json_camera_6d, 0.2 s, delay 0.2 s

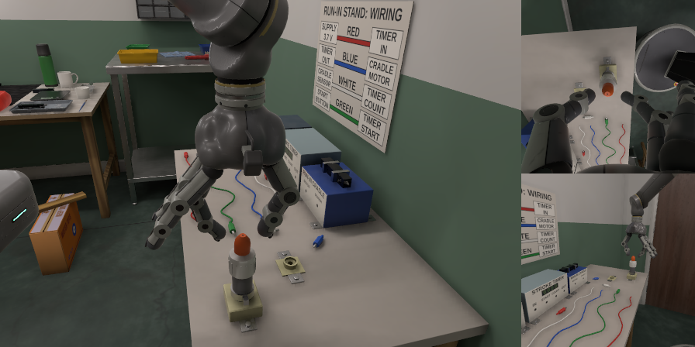R -27 73 498, -1 90 44, -99 5 -13, 45, tips 0 -35 176, 30 116 164, 0 33 178, -30 116 165. Camera 1221, 2 -90 -44
{"arm": {"position": [-0.027, 0.073, 0.498], "rotation": [0.135, 0.438, -0.889, -0.991, 0.046, -0.128], "gripper": 0.045, "thumb": [0.000, -0.035, 0.176], "index": [0.030, 0.116, 0.164], "middle": [0.000, 0.033, 0.178], "ring": [-0.030, 0.116, 0.165]}}

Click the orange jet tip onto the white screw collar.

{"arm": {"position": [-0.065, 0.031, 0.474], "rotation": [0.135, 0.438, -0.889, -0.991, 0.044, -0.129], "gripper": 0.060, "thumb": [0.000, -0.043, 0.176], "index": [0.030, 0.124, 0.158], "middle": [0.000, 0.041, 0.178], "ring": [-0.030, 0.124, 0.158]}}
